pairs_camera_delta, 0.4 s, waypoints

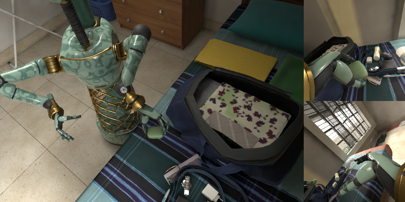R -329 111 851, 98 13 -16, -19 87 -46, 81, tips 13 -10 103, 18 89 104, 3 90 105. L 11 117 765, 12 90 42, -98 4 19, 56, tips 13 -8 105, 17 -77 107, 3 -75 105. Camera 1397, -11 -58 -81

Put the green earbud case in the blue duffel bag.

R: position x=+1 y=+0 z=+0 rotation rx=+0.0 ry=+0.0 rz=+0.1 | L: position x=+122 y=-100 z=+1 rotation rx=-1.0 ry=-6.0 rz=-8.6 grip=-15 thumb thumb_x=+0 thumb_y=-18 thumb_z=-2 index index_x=+0 index_y=+6 index_z=+1 middle middle_x=+0 middle_y=+12 middle_z=-2
